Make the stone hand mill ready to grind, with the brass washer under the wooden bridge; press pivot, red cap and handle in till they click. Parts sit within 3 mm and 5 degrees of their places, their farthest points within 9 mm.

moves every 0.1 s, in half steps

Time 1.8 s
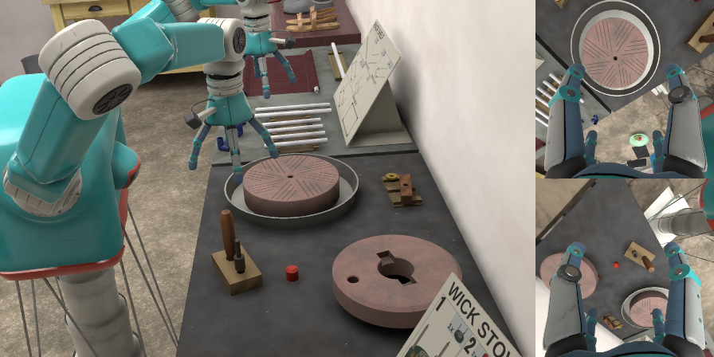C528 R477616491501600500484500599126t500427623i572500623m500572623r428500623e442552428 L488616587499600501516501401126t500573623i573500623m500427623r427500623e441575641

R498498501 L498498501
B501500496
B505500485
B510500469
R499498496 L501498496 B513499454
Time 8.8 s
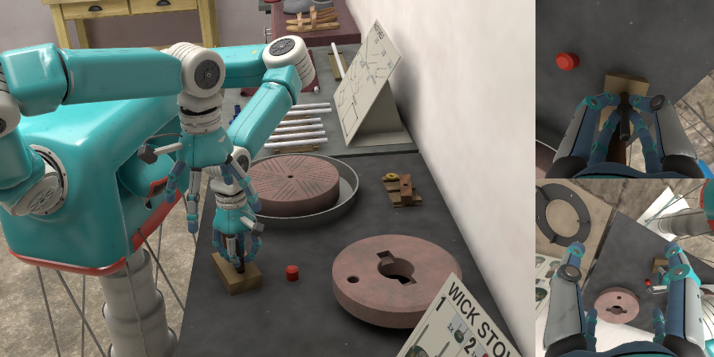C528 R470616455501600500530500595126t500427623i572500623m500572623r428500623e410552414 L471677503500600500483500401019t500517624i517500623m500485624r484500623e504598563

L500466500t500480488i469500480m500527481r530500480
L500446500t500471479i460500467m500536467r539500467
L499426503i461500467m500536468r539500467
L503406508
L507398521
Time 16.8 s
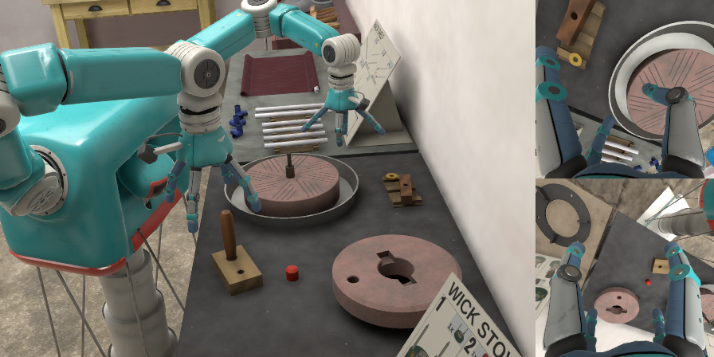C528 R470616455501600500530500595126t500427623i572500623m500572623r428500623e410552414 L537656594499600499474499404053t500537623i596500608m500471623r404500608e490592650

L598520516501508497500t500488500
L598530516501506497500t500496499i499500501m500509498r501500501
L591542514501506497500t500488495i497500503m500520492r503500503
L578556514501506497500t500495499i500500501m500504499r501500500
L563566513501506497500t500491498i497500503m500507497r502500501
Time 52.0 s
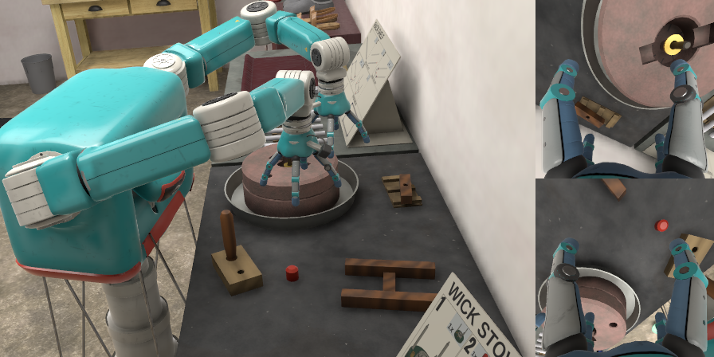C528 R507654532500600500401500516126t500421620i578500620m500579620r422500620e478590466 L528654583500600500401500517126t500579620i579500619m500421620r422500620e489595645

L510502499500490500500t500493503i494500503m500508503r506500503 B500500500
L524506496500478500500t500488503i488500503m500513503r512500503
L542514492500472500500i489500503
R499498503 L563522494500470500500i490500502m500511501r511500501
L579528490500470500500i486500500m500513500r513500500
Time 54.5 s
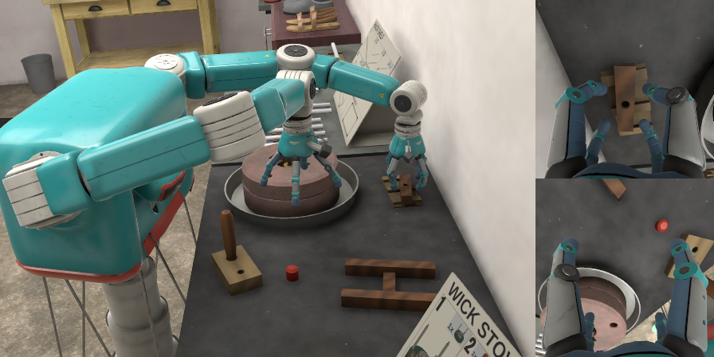C528 R507654532500600500401500516126t500421620i578500620m500579620r422500620e479590466 L571682577500600500419500442066t500539623i539500623m500460623r461500623e508616611

L498516501t500495500i495500500m500505500r505500500
L498512501t500495500i495500500m500505500r505500500
Lt500494500i495500500m500505500r505500500
Lt500494500i495500500m500505500r505500500
Lt500494500i495500500m500505500r505500500
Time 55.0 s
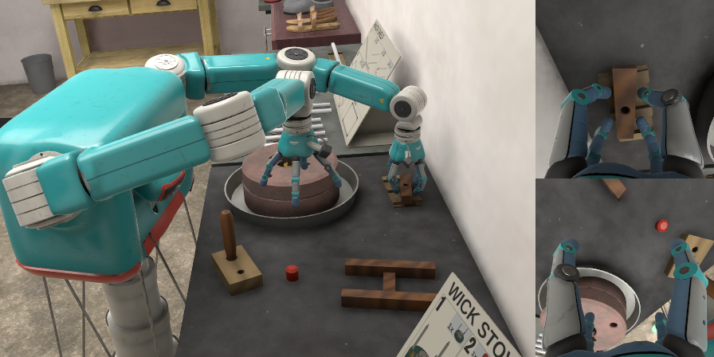C528 R507654532500600500401500516126t500421620i578500620m500579620r422500620e479590466 L571685577500600500419500442050t500531623i532500623m500467623r468500623e508617610

Lt500494500i495500500m500505500r505500500
Lt500494500i495500500m500505500r505500500
Lt500494500i495500500m500505500r505500500
Lt500494500i495500500m500505500r505500500
Lt500500499i500500499m500505500r505500500
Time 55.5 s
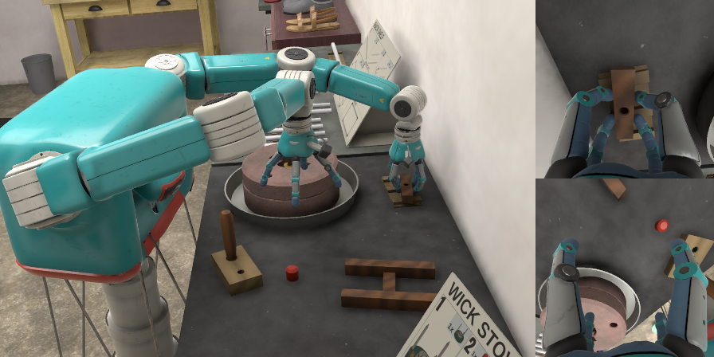C528 R507654532500600500401500516126t500421620i578500620m500579620r422500620e479590466 L571684577500600500419500442037t500524624i527500624m500473624r474500623e508617610

L498496501t500498499i498500499m500501499r501500499
L498488501t500486494i481500493m500517493r517500493
L498476501t500475487i466500482m500532482r531500482
L494456500499490498500t500469480i459500471m500540471r539500471
L484442501500480500500r538500473
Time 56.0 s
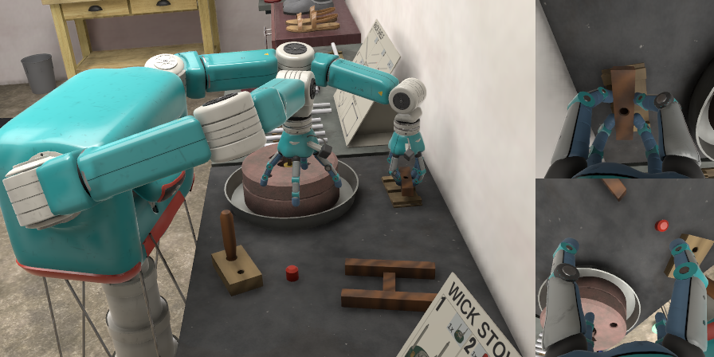C528 R507654532500600500401500516126t500421620i578500620m500579620r422500620e479590466 L571678577500600500422500438032t500521622i525500623m500476622r477500622e508615612

L460434505500474500500t500471481i460500472m500539472
L437432508500470500500e476446567
L420438514500468500500
L410446513498468501500
L403456513498466501500
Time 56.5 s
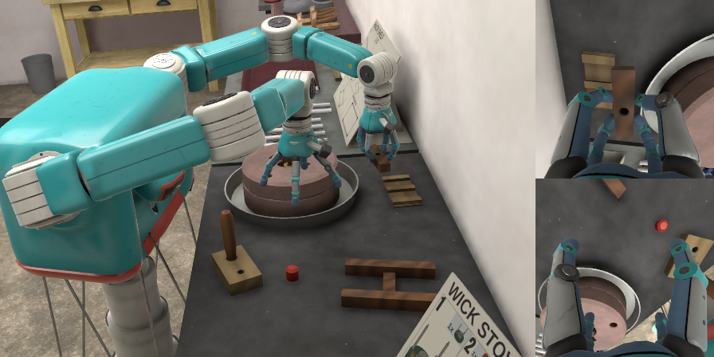C528 R507654532500600500401500516126t500421620i578500620m500579620r422500620e479590466 L551663580501600500443500418032t500521622i525500623m500476622r477500622e501602629

L401462514500466500500
L399466515501464502500
L399468515499464503500
L401468514498464501500
L399470515500466500500
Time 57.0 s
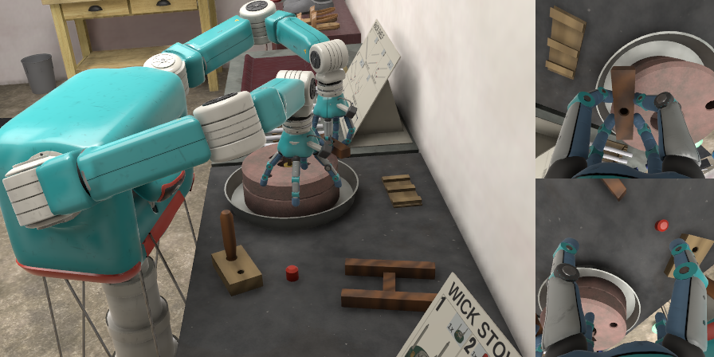C528 R507654532500600500401500516126t500421620i578500620m500579620r422500620e479590466 L525655584501600500473500404032t500521622i525500623m500476622r477500622e489595645

L399474513501466502500
L401478514499466503500e449472536
L416488513499468503500
L434498510500470500500
L458508506500472500500
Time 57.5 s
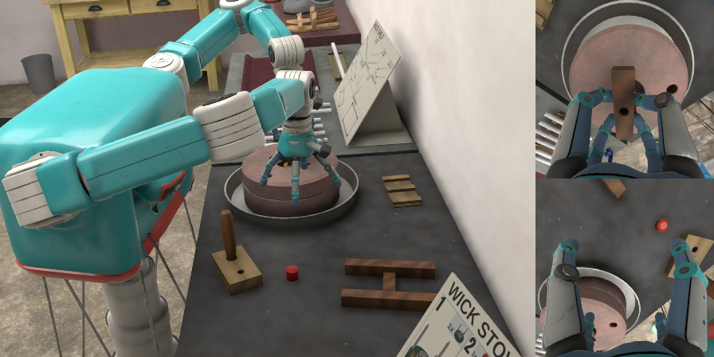C528 R507654532500600500401500516126t500421620i578500620m500579620r422500620e479590466 L503652587501600500502500400032t500521622i525500623m500476622r477500622e476589654

L480512503501474502500
L492508501501484502500
hold
hold
hold
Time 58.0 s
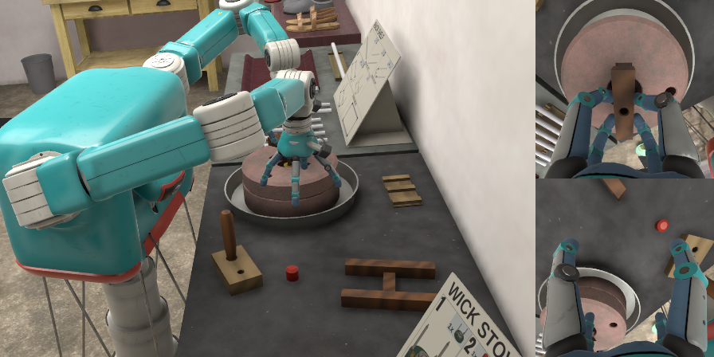C528 R507654532500600500401500516126t500421620i578500620m500579620r422500620e479590466 L501654588500600501512501401032t500521622i525500623m500476622r477500622e476590655

hold
hold
hold
L497506503
L495516504502500499500
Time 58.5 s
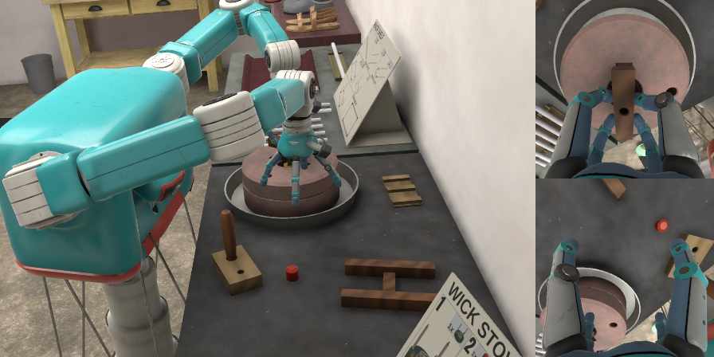C528 R507654532500600500401500516126t500421620i578500620m500579620r422500620e479590466 L501655588500600501512501401032t500521622i525500623m500476622r477500622e476590655

L497518503
L498516501t500472482i460500471m501539472
L498520501m501539471
L498526501m501539471
L498528501m501539471
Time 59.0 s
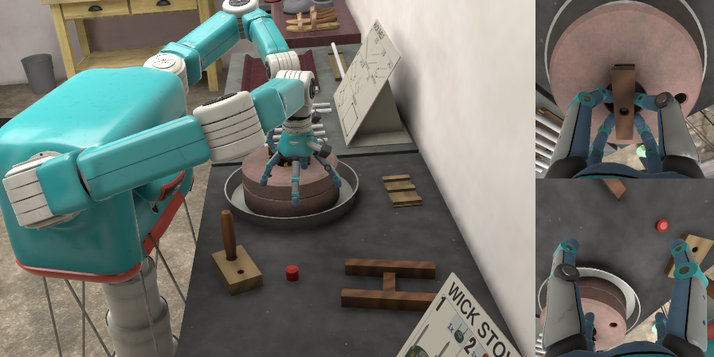C528 R507654532500600500401500516126t500421620i578500620m500579620r422500620e479590466 L501662588500600501512501401032t500521622i525500623m500476622r477500622e477592655

L497528499m501539471
L497520499m501539471
L498522501t500471481i461500472m500539472
hold
hold
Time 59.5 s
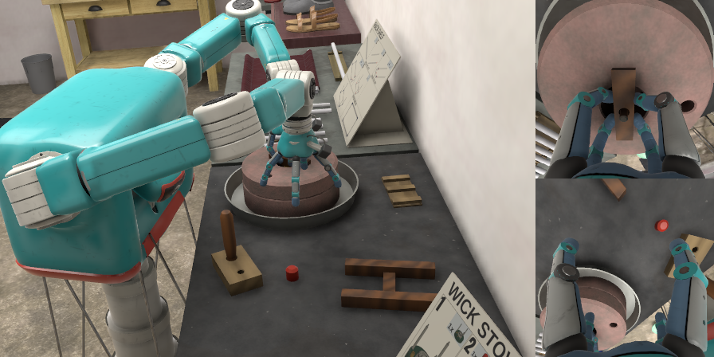C528 R506654532500600500401500516126t500421620i578500620m500579620r422500620e479590466 L501666588500600501512501401032t500521622i525500622m500476622r477500622e478594654

hold
hold
hold
hold
hold
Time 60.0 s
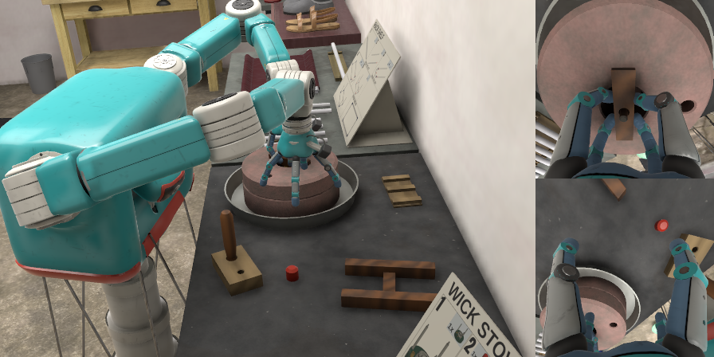C528 R506654532500600500401500516126t500421620i578500620m500579620r422500620e479590466 L501666588500600501512501401032t500521622i525500622m500476622r477500622e478594654

hold
hold
hold
hold
hold
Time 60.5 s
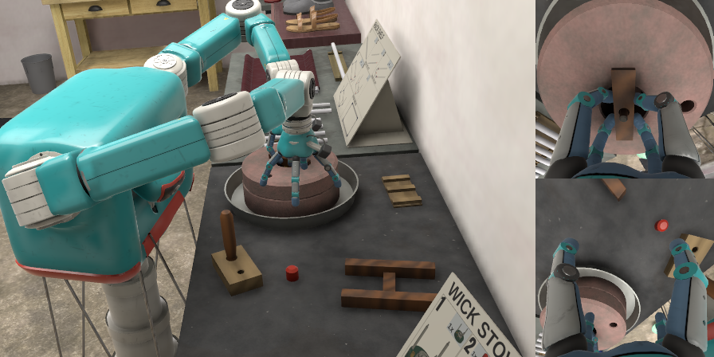C528 R506654532500600500401500516126t500421620i578500620m500579620r422500620e479590466 L501666588500600501512501401032t500521622i525500622m500476622r477500622e478594654

hold
hold
hold
hold
hold
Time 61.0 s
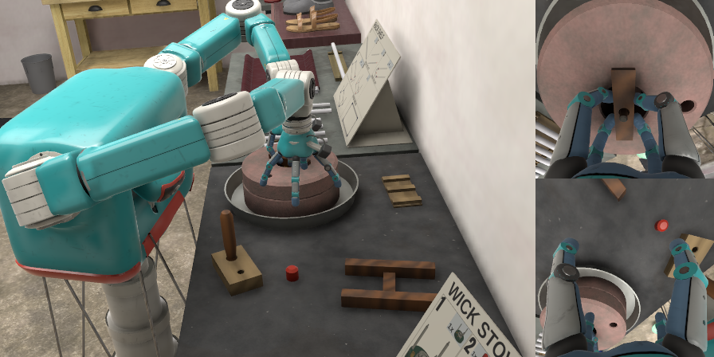C528 R506654532500600500401500516126t500421620i578500620m500579620r422500620e479590466 L501666588500600501512501401032t500521622i525500622m500476622r477500622e478594654

hold
hold
hold
hold
hold
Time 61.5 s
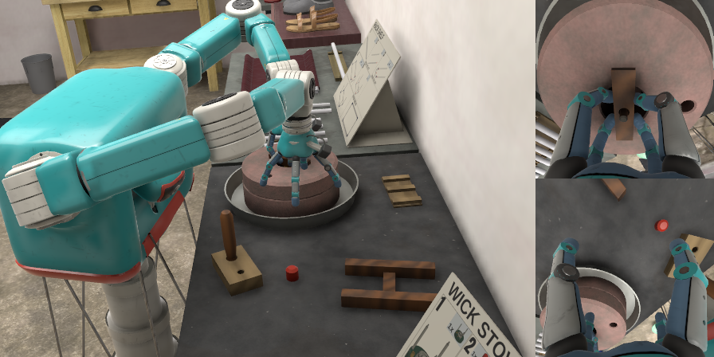C528 R506654532500600500401500516126t500421620i578500620m500579620r422500620e479590466 L501666588500600501512501401032t500521622i525500622m500476622r477500622e478594654

hold
hold
hold
hold
hold
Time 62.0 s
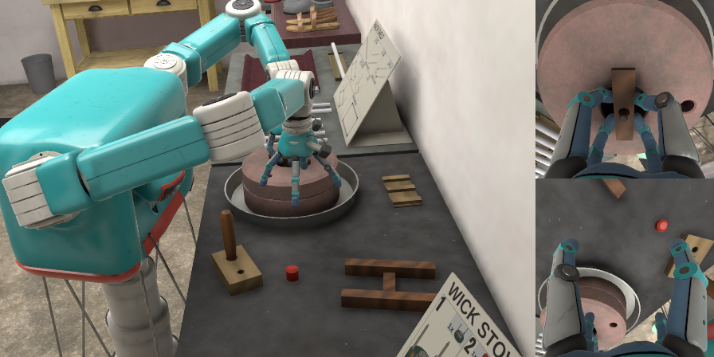C528 R506654532500600500401500516126t500421620i578500620m500579620r422500620e479590466 L501666588500600501512501401032t500521622i525500622m500476622r477500622e478594654

hold
hold
hold
hold
hold
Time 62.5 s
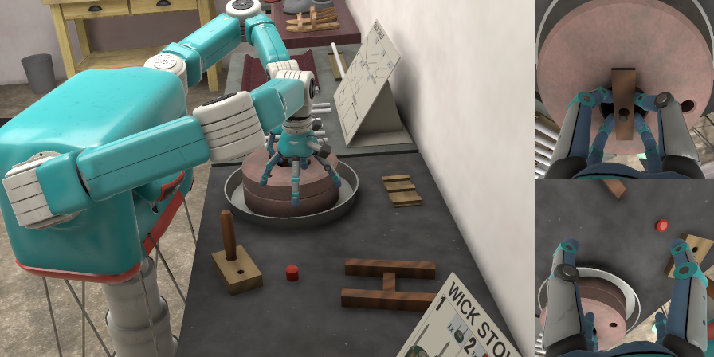C528 R506654532500600500401500516126t500421620i578500620m500579620r422500620e478590466 L501666588500600501512501401032t500521622i525500622m500476622r477500622e478594654

hold
hold
hold
hold
hold
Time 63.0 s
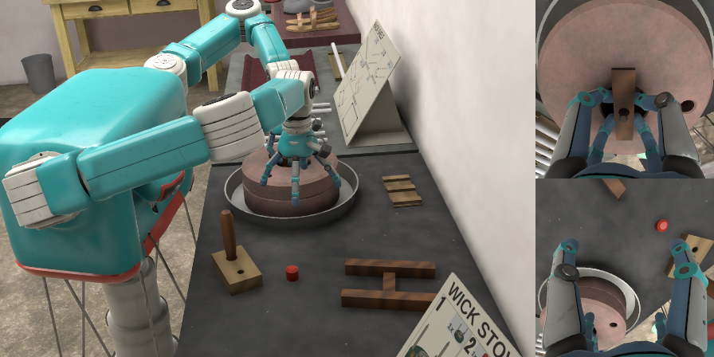C528 R506654532500600500401500516126t500421620i578500620m500579620r422500620e478590466 L501666588500600501512501401032t500521622i525500622m500476622r477500622e478594654

hold
hold
hold
hold
R492496490 Lt500474484i463500476m500536476r535500476
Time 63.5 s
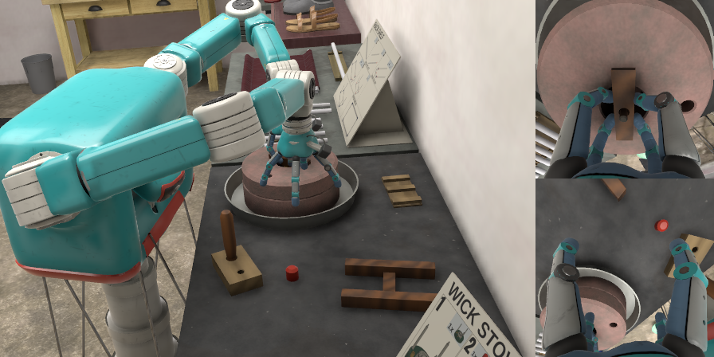C528 R506654532500600500401500516126t500421620i578500620m500579620r422500620e478590466 L501666588500600501512501401032t500521622i525500622m500476622r477500622e478594654

R484494476 L499500503t500487494i481500492m500519492r518500492
R473492456 L498498501t500501500i500500501m500500501r500500501
R463492441 Lt500502500i502500500m500498500r498500500
R456490426 L498496501t500502500i502500500m500497500r497500500
R449490418 L498494501t500503499i503500499m500497499r497500499
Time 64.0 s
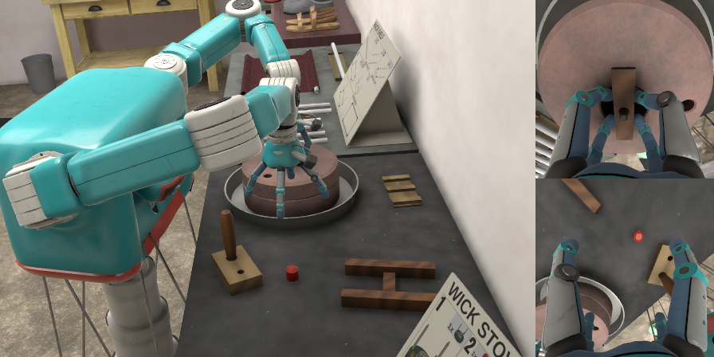C528 R498652517501600500401501516126t500421620i578500620m500579620r422500620e477586451 L501666588500600501512501401039t500525623i528500623m500473623r474500623e478594654

R446490415 L498480501t500511500i509500500m500491500r490500500
R446488413 L500464500t500513500i511500500m500489500r488500500
R446488415 L498450494t500509500i507500500m500493500r492500500
R447490417 L497444484t500503500i502500500m500498500r497500500
R449490416 L498456456
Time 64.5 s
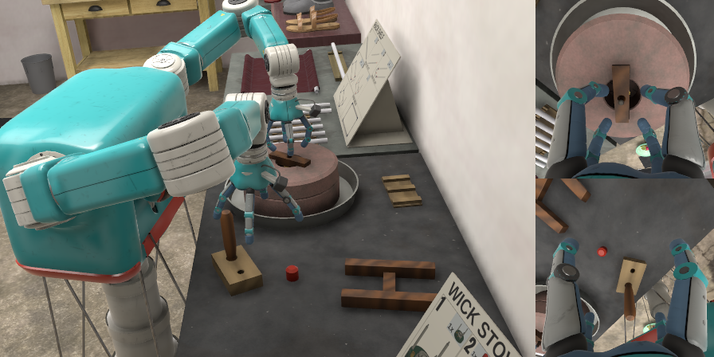C528 R483650494501600500401501516126t500421620i578500620m500579620r422500620e469582426 L501655586500600501512501401059t500537623i537500623m500464623r464500623e477591654

R449488416 L497476427e559492449
R449490416 L496496406498500501500e576500424
R450490420 L495510396e580508412
R459490434 L492518395
R467492446 L492522395
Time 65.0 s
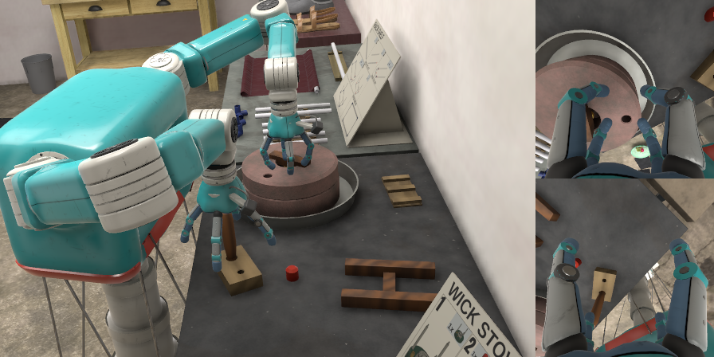C528 R471648473501600500401500516126t500421620i578500620m500579620r422500620e453580405 L499657559500600501512501401059t500536623i536500623m500464623r464500623e497592634

R477494463 L495524396
R485496480 L494526394
R491496492 L493526397
L493526397e527518392
L493526397498500501500
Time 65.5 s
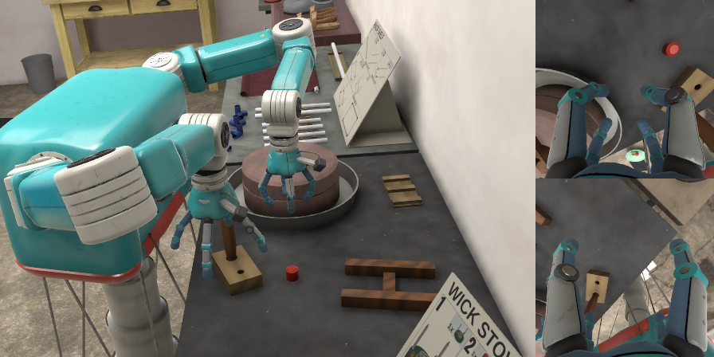C528 R468647469500600500401500516126t500421620i578500620m500579620r422500620e448580400 L498664531500600501512501401059t500536623i536500623m500464623r464500623e509598604

R500498500 L494528399
L494536401
L496542406
L495544423
L495542447497500499500
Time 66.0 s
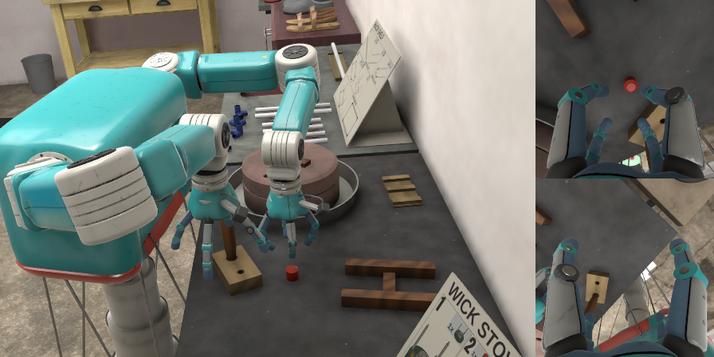C528 R468647469500600500401500516126t500421620i578500620m500579620r422500620e448580401 L497676507500600501512501401059t500536623i536500623m500464623r464500623e509606578

L497534472
L498524488
hold
L498500501
hold
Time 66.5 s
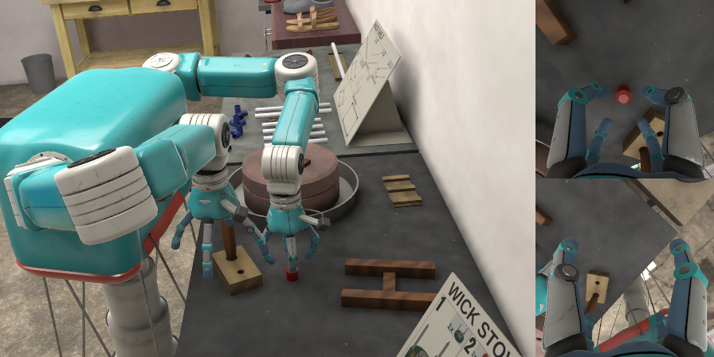C528 R468647469500600500401500516126t500421620i578500620m500579620r422500620e448580401 L497680504500600500512500401059t500536623i536500623m500464623r464500623e508610574

hold
hold
hold
hold
L501508502t500496500i495500500m500504500r504500500
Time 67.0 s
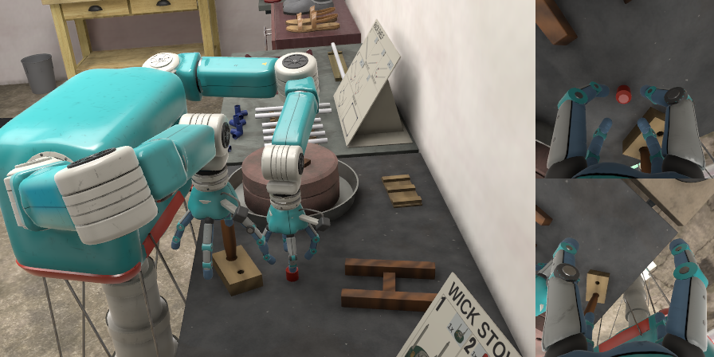C528 R468647469500600500401500516126t500421620i578500620m500579620r422500620e448580401 L497680504500600500512500401058t500536623i536500623m500464623r464500623e508610574

L503520501
L501530502m500504500
L498532501t500496500i496500500m500504500r504500500
L498526501i496500500m500504500
L500516500t500496500i496500500m500504500r504500500
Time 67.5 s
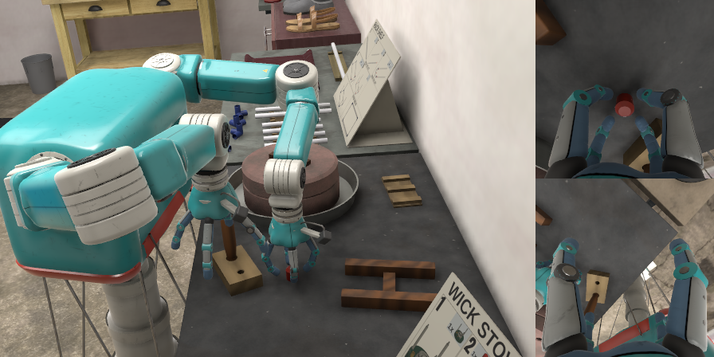C528 R468647469500600500401500516126t500421620i578500620m500579620r422500620e448580401 L498688504500600500512500401046t500530623i529500623m500471623r470500622e508615574

L500506500t500496500i496500500m500504500r504500500
L498500501i496500500m500504500
Lt500496500i496500500m500504500r504500500
Li496500500m500504500
Lt500496500i496500500m500504500r503500500
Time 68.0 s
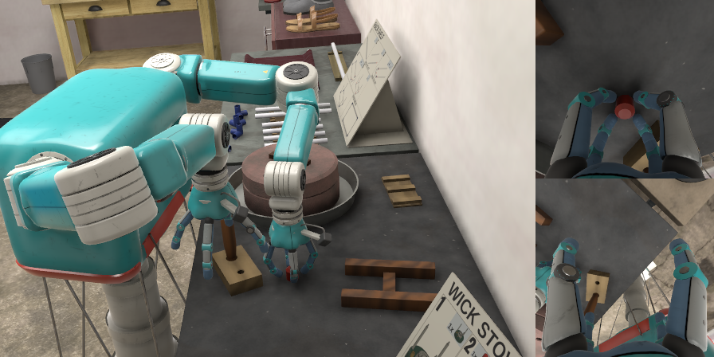C528 R468647469500600500401500516126t500421620i578500620m500579620r422500620e448580401 L498689504500600500512500401035t500525623i524500623m500476623r475500622e508616574

Lt500496500i496500500m500504500r504500500
Li496500500m500504500
Lt500496500i496500500m500504500r504500500
Li495500500m500504500r504500500
Lt500496500i495500500m500504500
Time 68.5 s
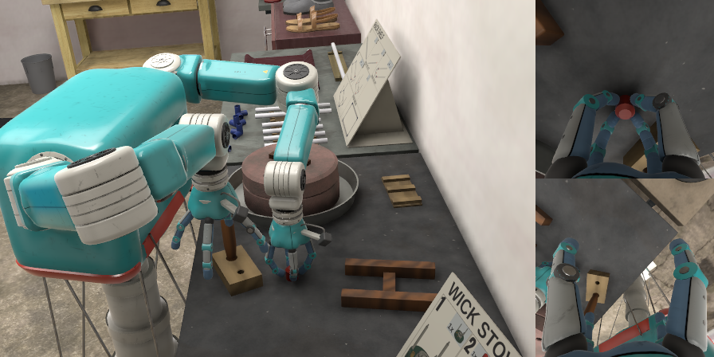C528 R468647469500600500401500516126t500421620i578500620m500579620r422500620e448580401 L498689504500600500512500401024t500519623i518500623m500481623r480500623e508616574

L498496501t500496500i495500500m500504500r504500500
L498486501t500501500i500500499m500499500
L499474503t500495498i491500496m500509496r508500497
L501458508t500483491i475500485m500525485r523500487
L500442519t500475484i465500473m500535474r533500475
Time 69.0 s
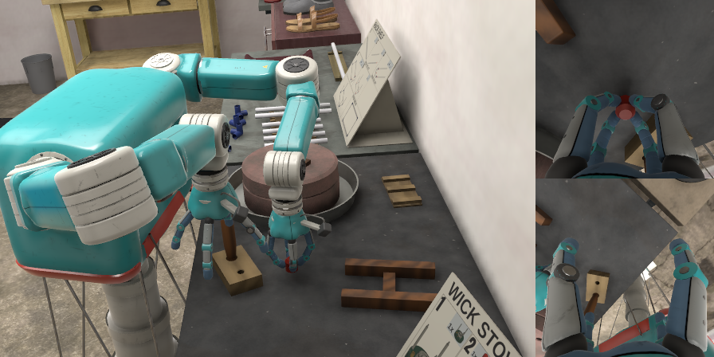C528 R468647469500600500401500516126t500421620i578500620m500579620r422500620e448580401 L498682506500600500512500401020t500517622i516500623m500484622r483500622e509612575

L499434542t500480488i471500480m500528481r528500482
L501432567r527500482
L503440583
L503448592t500480488i470500479m500529480r528500481
L501456599i471500480m500528481r527500482e493464599
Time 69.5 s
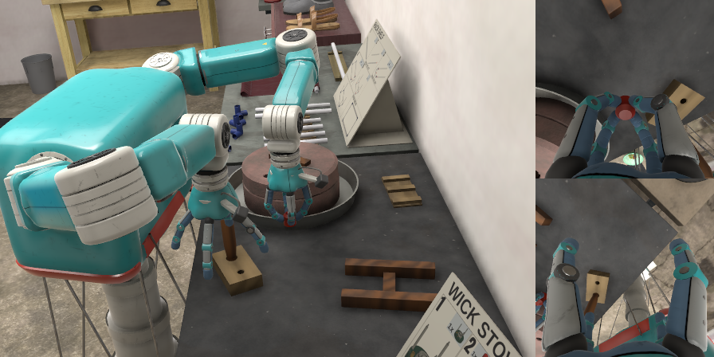C528 R468647469500600500401500516126t500421620i578500620m500579620r422500620e448580401 L499667526500600499512499401019t500517622i516500622m500484622r483500622e510602594

L502464601t500481489i472500481e486468602
L502468601e478474604
L503470602
L503470602
L503470602
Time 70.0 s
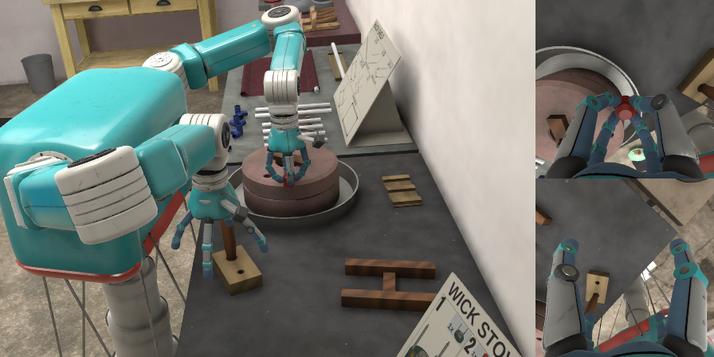C528 R468647469500600500401500516126t500421620i578500620m500579620r422500620e448580401 L500659554500600499512499401019t500517622i516500622m500484622r483500622e503595623

L503470602
L503470602
L503474602
L504478600
L502488588
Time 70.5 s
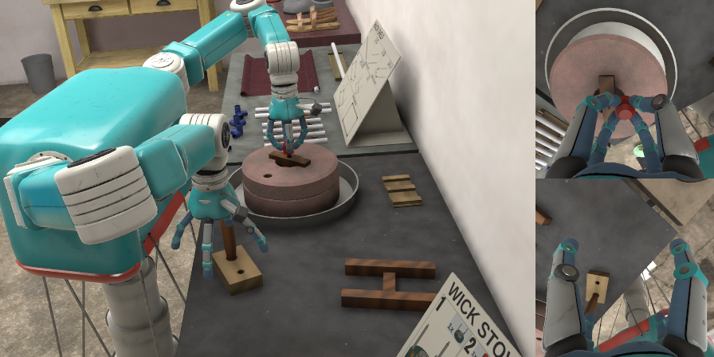C528 R468647469500600500401500516126t500421620i578500620m500579620r422500620e448580401 L501653581500600499512499401019t500517622i516500622m500484622r483500622e483591649

L502500569502500499500
L502508544
L501512523
hold
L498502501
